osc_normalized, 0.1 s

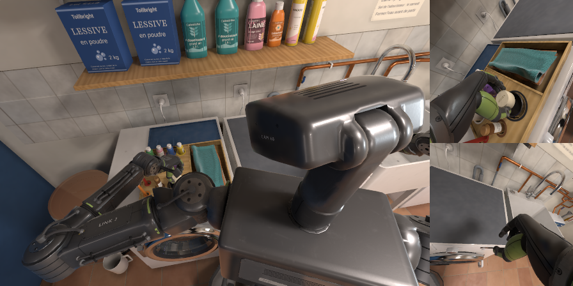R 425 -286 213, 0 18 -98, 100 1 1, 13, tips 15 27 125, 15 67 126, 6 44 74, -9 40 66, -21 39 60. L 258 418 94, -1 1 -100, -99 11 1, 39, tips 15 -19 125, 24 -73 126, 7 -74 125, -10 -42 56, -22 -42 51. Base. Camera -166 101 788, 67 21 -72, 26 -96 -5

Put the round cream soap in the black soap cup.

[0.000, 0.000, 0.000, 0.000, 0.000, 0.000, 0.74, 0.000, 0.000, 0.000, 0.000, 0.000, 0.000, 0.000, 0.000, 0.000, 0.000, 0.000, 0.000, 0.000, 0.000, 0.000, -0.010, 0.006, -0.011, 0.000, 0.000, 0.000, 0.48, 0.000, 0.000, 0.000, 0.000, 0.000, 0.000, 0.000, 0.000, 0.000, 0.000, 0.000, 0.000, 0.000, 0.000, 0.000, 0.000, 0.000, 0.000]
